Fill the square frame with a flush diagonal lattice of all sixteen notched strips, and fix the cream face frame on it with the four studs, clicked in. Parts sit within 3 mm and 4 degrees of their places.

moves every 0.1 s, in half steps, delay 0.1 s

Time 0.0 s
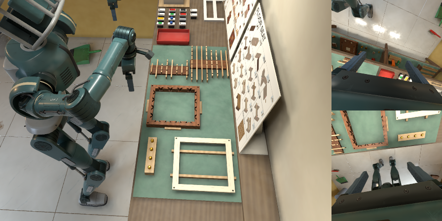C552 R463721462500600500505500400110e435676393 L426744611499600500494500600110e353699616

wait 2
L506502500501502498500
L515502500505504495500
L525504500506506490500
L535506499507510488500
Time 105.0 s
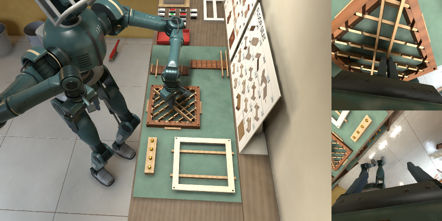C552 R425722412500600500445500417110e356692396 L503792485500600500425500434005e508730560

L498500499
L500502498
L500502500
hold
hold
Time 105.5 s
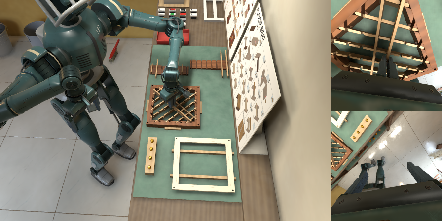C552 R425721412500600500445500417110e356692396 L503792485500600500425500434005e508730559

L500504500
L500508500
L500510500
L502510500
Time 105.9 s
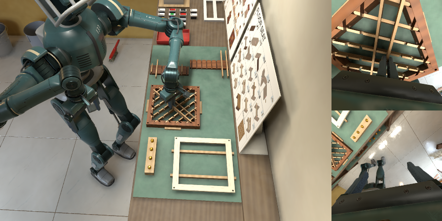C552 R425722412500600500445500417110e356692396 L503793485500600500425500434005e507731559

L502512500
L500512500
L500510500
L500506500
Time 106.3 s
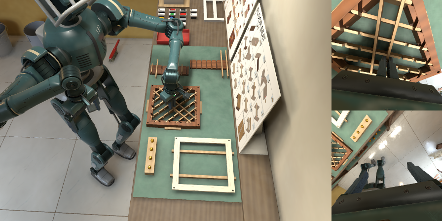C552 R425722412500600500445500417110e356692396 L503795485500600500425500434005e507732559

hold
hold
L500500500500500500513
hold
hold
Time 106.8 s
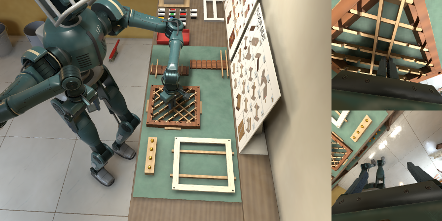C552 R425722412500600500445500417110e356692396 L503796485500600500425500434005e507732559

hold
hold
hold
L500490500
L502478501
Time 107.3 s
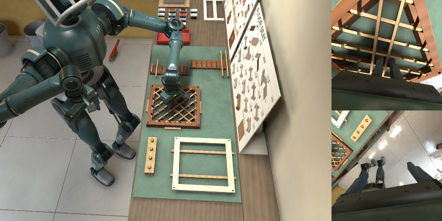C552 R425722412500600500445500417110e356692396 L503796485500600500425500434018e507732559

L511466512500504500500
L525462527500508498500
L546474550501514496500
L563492569503520495500
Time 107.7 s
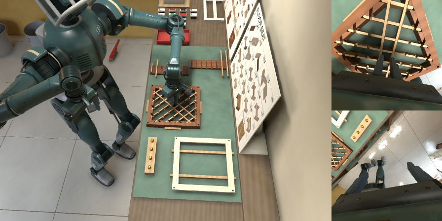C552 R425722412500600500445500417110e356692396 L507789489501600500423501437018e508729562

L572500579503522495500
L574502580503522495500
L572502579502522493500
L571502577502522493500
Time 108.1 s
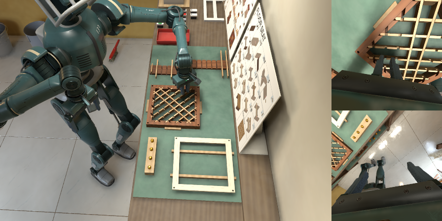C552 R425722412500600500445500417110e356692396 L520789504505600501414505448018e508726577

L572502579500524494500
L574502580503524495500e487486553
L574502578503522495500e487486545
L574502578502522493500e486486543
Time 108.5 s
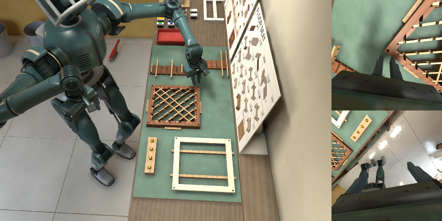C552 R425721412500600500445500417110e356692396 L538789523510599502407510466018e505724589

L572502581502524493500
L571500577500524494500
L573500576500522494500
L574502578502522493500
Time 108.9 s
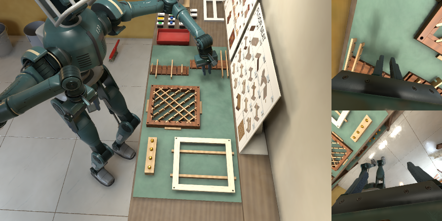C552 R425722412500600500445500417110e356692396 L552789538514599501403514480018e502722598

L571502577502522493500
L568502572503522495500
L557502562503518495500
L545502548501516496500
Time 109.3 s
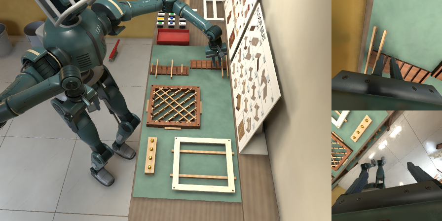C552 R425721412500600500445500417110e356692396 L569790556519598500402519498018e500722601

L532500535501512496500
L522500523
L511502512500502498500
L505506503500502500500
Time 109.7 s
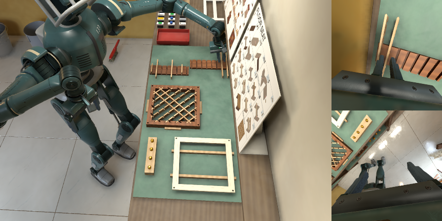C552 R425721412500600500445500417110e356692396 L574790563521598499402521505018e500722601

hold
L500504500
hold
hold
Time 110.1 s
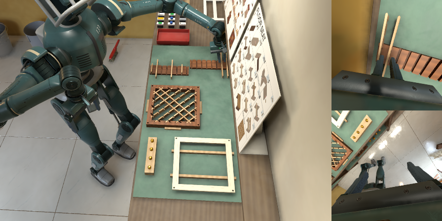C552 R425722412500600500445500417110e356692396 L575791563521598499402521505018e500723601

hold
L498504499500500502500
L498510499501500504500
L498518500500500508500
L498520500501500510500
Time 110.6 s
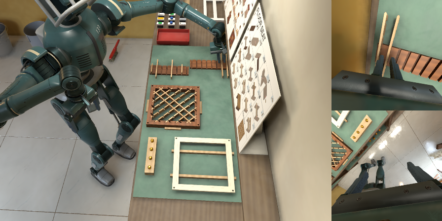C552 R425722412500600500445500417110e356692396 L575792563519598499402519506018e500723600

L498516500500500508500
L498510500501500506500
L500506500
hold
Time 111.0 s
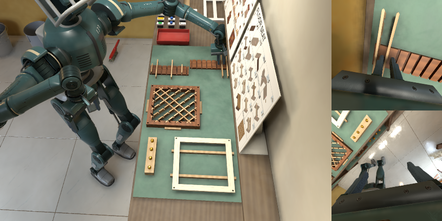C552 R425722412500600500445500417110e356692396 L574795563513599500401513506018e502725597

hold
L500500500500500500482
hold
hold
hold
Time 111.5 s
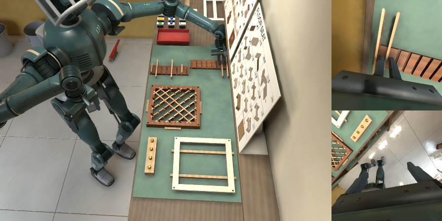C552 R425722412500600500445500417110e356692396 L575796563513599500401513506014e502725596

hold
hold
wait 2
L500494500
L500486500
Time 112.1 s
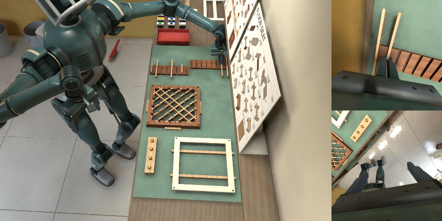C552 R425722412500600500445500417110e356692396 L575796563513599500401513506005e502725596

L500482500
L496480501500500498500
L482478502500500492500
L465478501498500486500
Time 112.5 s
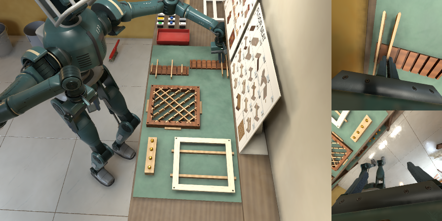C552 R425722412500600500445500417110e356692396 L574792563514599500401514506005e502723598

L443476488498494482500
L430478468498488484500
L430488443499480496500
L433496422498474507500e512498482
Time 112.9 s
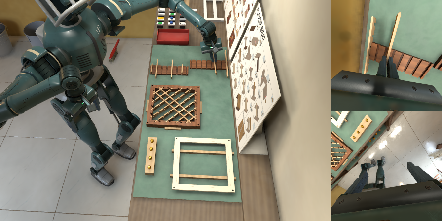C552 R424721412500600500445500417110e356692396 L561787559526597500403526499005e495720610

L437500413497472511500e522502465
L437500413497472511500e525506459
L437502415496472509500e526506454
L439500412496470509500
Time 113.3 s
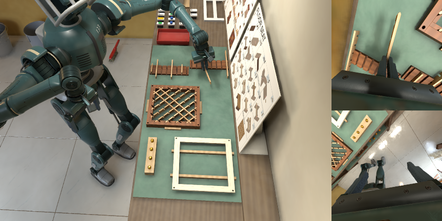C552 R425721412500600500445500417110e356691396 L548787541518598502404518479005e499721604

L436500411497470511500
L436500411497470511500
L437502413496470509500
L437500413494472510500
